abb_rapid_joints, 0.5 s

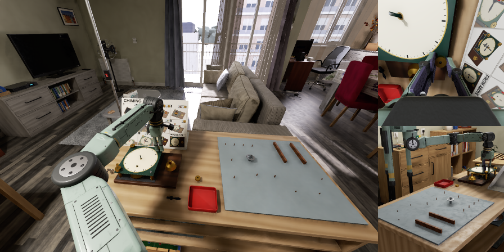R joints -43 93 85 76 -92 -96 -113, 832 49 93, 0 0 -100, 98 -18 0, 24. Torso joints 589. Base. Camera 244 -14 608, 82 -13 -56, -16 -99 0
MoveAbsJ [-42.6,93.2,84.7,75.8,-92.0,-95.9,-113.3], vmax, fine, tool0;
g_MoveTo 24.1;
Set_torso [589.3];
Set_base [0.0,0.0,0.0];

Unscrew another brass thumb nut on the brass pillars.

MoveAbsJ [-42.7,93.9,85.4,75.8,-92.7,-95.4,-161.9], vmax, fine, tool0;
g_MoveTo 39.1;
Set_torso [588.2];
Set_base [-0.1,0.1,0.0];
